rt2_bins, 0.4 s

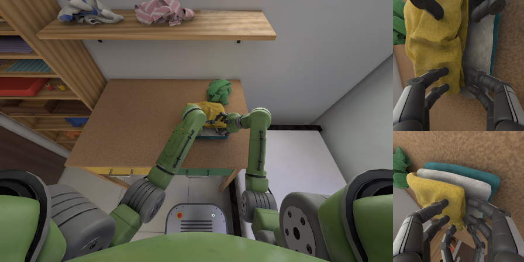R 541 -124 876, 44 46 -77, -88 5 -47, 36, tips 18 -26 147, 18 26 146, -18 26 147, -18 -26 147. L 544 0 868, 48 -4 -88, -88 1 -48, 37, tips 19 26 147, 18 -26 147, -18 -26 147, -18 26 147. Base. Head 0 57. Camera 102 -1 1500, 54 0 -84, 0 -100 0

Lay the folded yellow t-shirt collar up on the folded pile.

0 130 128 125 128 128 128 255 128 144 122 128 105 119 128 105 119 128 151 119 130 128 124 128 128 128 255 128 111 122 128 151 119 128 152 118 128 105 119 128 128 128 128 128
